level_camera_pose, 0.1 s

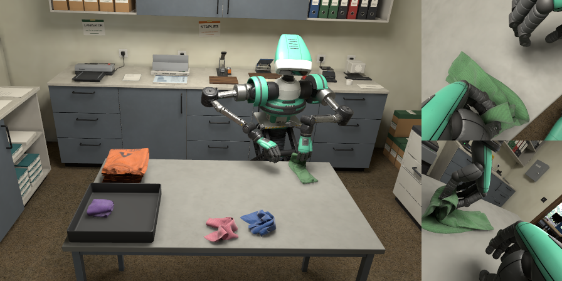R 378 953 1735, 27 94 -22, 73 -35 -58, 26, tips 15 27 124, 21 67 125, 4 67 125, -13 68 121, -27 70 110. L 531 955 1785, 5 90 44, 11 -44 89, 3, tips 16 -40 123, 22 -58 125, 4 -58 125, -13 -53 122, -27 -54 109. Base. Camera 1012, 1 44 90, 100 -3 0
R595738684527594478573465442026t500500500i500500500m500500500r500500500l500500500 L633739696505590544511456589003t500500500i500500500m500500500r500500500l500500500 B500500500

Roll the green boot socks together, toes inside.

R595738684527594478573465442025i500499500 L633741695505583556509444582000t503474487i498516493m501509496r501501500l500499500
